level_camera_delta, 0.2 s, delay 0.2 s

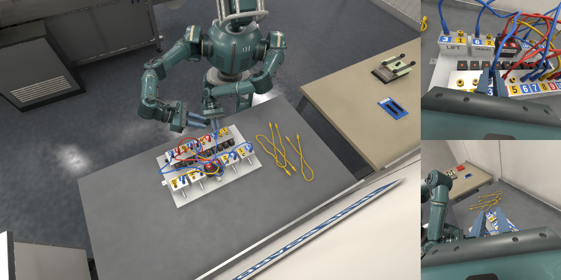R -21 690 471, 91 41 0, 0 0 -100, 23. L 45 980 613, 17 50 -85, -98 -1 -21, 11. Base. Camera 1955, 1 87 50, 100 -1 0

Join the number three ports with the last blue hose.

R500500500 L496508498496500497489 B500500500
